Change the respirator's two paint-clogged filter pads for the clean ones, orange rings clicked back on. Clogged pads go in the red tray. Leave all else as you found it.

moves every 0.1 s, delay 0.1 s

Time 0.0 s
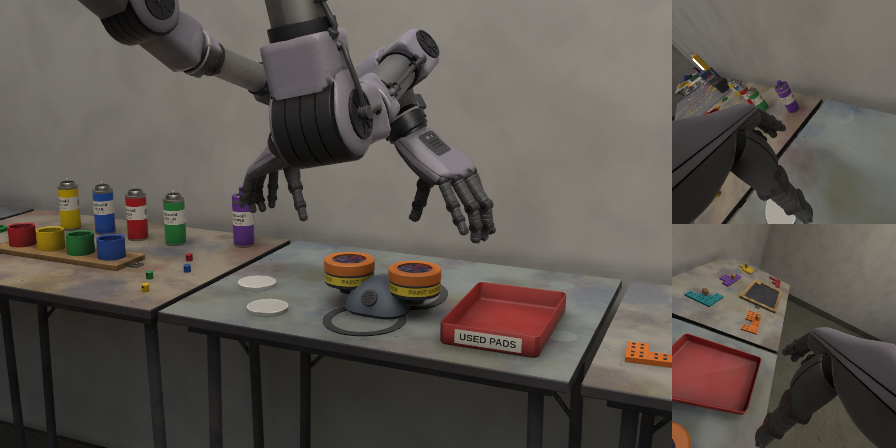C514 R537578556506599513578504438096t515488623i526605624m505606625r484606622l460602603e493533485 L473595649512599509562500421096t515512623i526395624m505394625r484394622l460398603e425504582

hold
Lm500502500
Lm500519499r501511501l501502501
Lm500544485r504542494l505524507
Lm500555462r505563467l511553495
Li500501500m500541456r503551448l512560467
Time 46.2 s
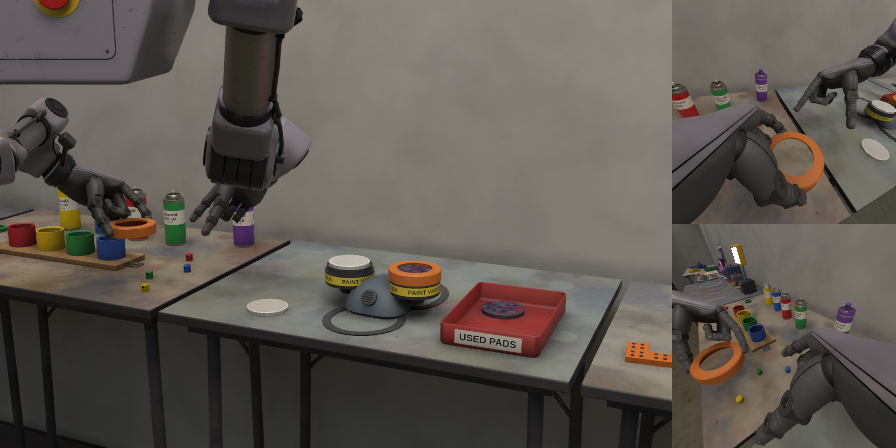C514 R437599635441578478474507596069t515490624i526603625m505544574r489540566l473538559e466551542 L403598631552578464450494414053t514498624i525406626m505455562r488457556l472460551e368555548

Lt506461495i496546493 B500497474
Lt506462496i496545494 B500495459
B499494447
Lt506455493i496552490 B499492438
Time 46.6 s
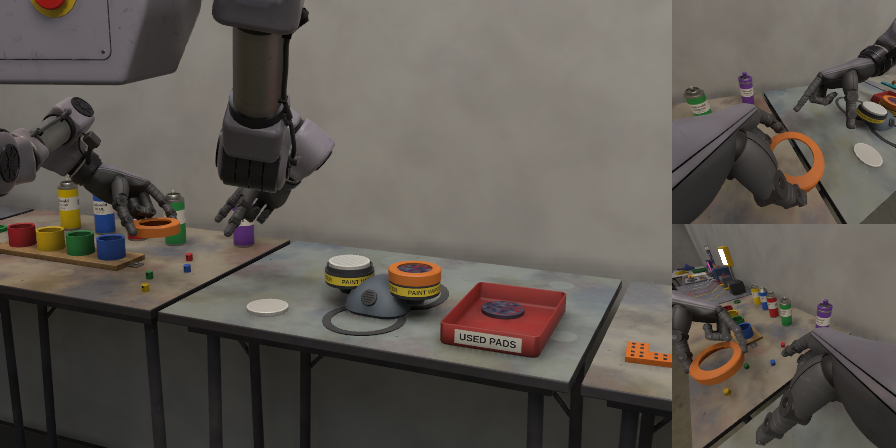C514 R451599633439578484482507598069t515490624i526603625m505544574r489540566l473538559e471551539 L417598632548578460443494418053t515499624i525407626m505455562r488457556l472460551e373555551

Lt505452492i495553489 B499492430
B499491424
Li495553488 B499491419
Lt507452491 B499490419
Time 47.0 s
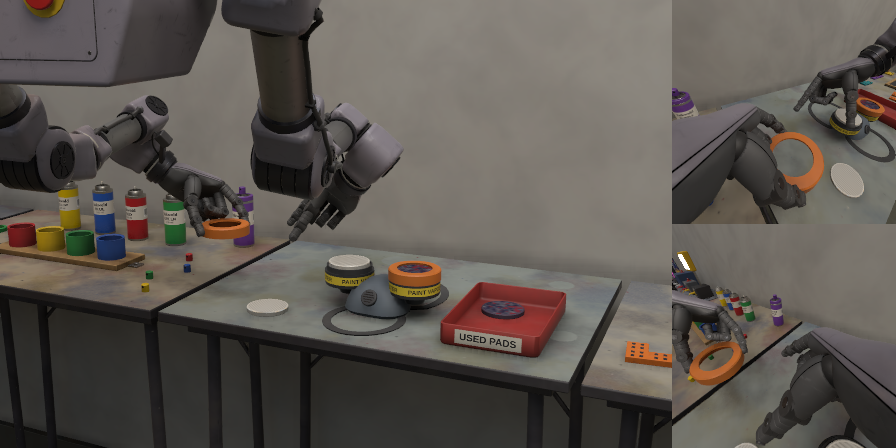C514 R484598623437578496502507600069t515490624i526603625m505544574r489540566l473538559e483551528 L451598629539578451427494432053t513499624i525407626m505455562r488457556l472460551e390555558

B499491422
B499491427
R499500500 B499493435
B499494445
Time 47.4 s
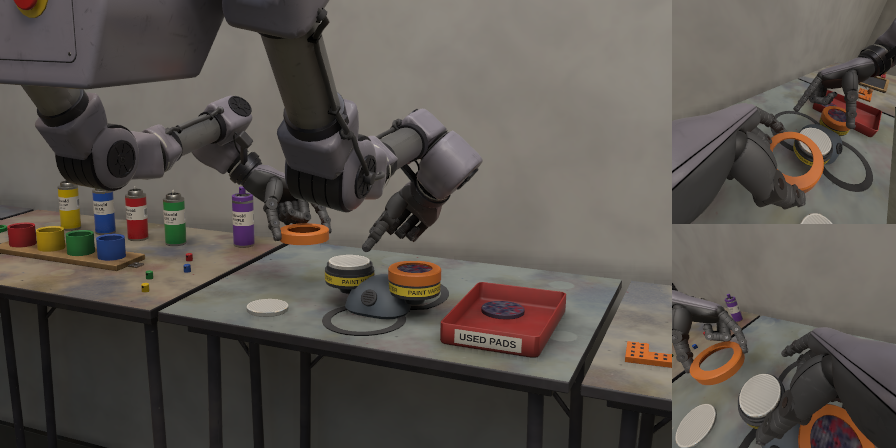C514 R516599605438578510524507597069t515490624i526603625m505544574r489540566l473538559e495551512 L485598619528578443414493449053t513498624i525406626m505455562r488457556l472460551e411555563

Lt508457493i495550491 B500495458
Lt508461495i496547493 B500496472
Lt508464496i496544494 B500498485
Li496543495
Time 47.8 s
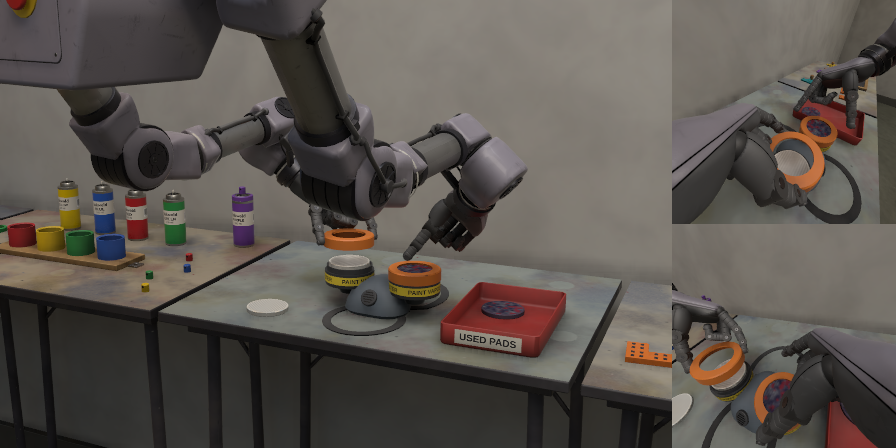C514 R531598594439578517534507594069t515490624i526603625m505544574r489540566l473538559e501551502 L502598610521578441409494459053t515498624i525406626m505455562r488457556l472460551e424555563

Lt505456494i495550491
Lt504453492i495553489
Lt504452492
Li495554488
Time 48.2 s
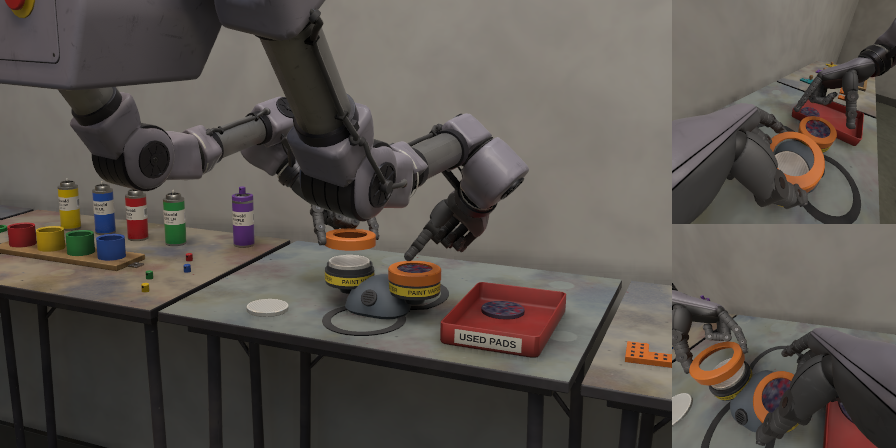C514 R531598594439578517535507594069t515490624i526603625m505544574r489540566l473538559e501551501 L502598610521578441409494459053t515499624i525406626m505455562r488457556l472460551e424555563

hold
hold
L499510501
L498519502
L498522501
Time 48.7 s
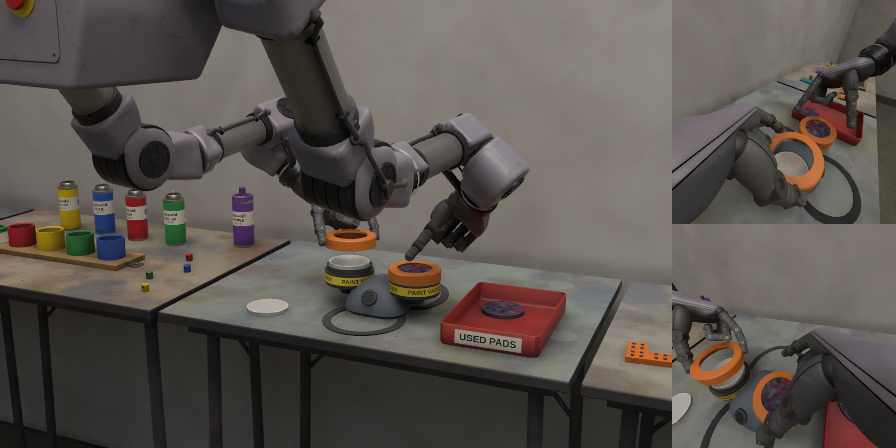C514 R531598594439578517535507594069t515490624i526603625m505544574r489540566l473538559e501551501 L502600610521578441409494459053t514498624i525407626m505455562r488457556l472460551e425555563

L499519501
L500514500
L500509500
L500505500
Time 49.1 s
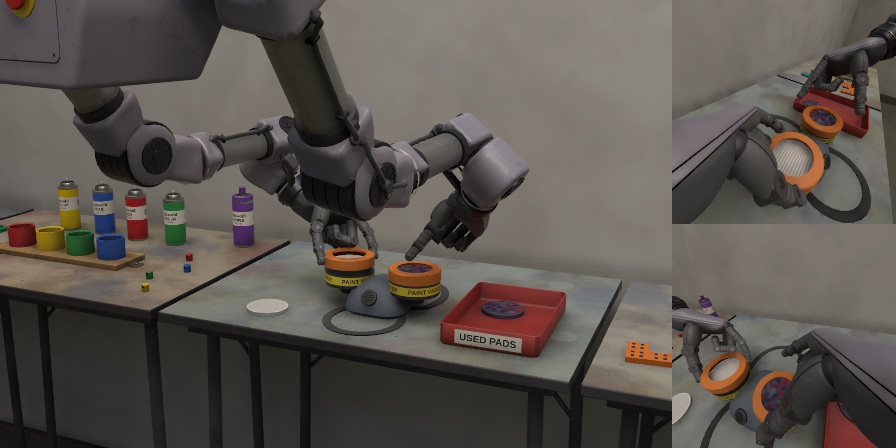C514 R531598593439578517535507594069t515490624i526603625m505544574r489540566l473538559e501551501 L501607611521578441409494459053t514498624i525407626m505455562r488457556l472460551e425554564

hold
hold
hold
hold
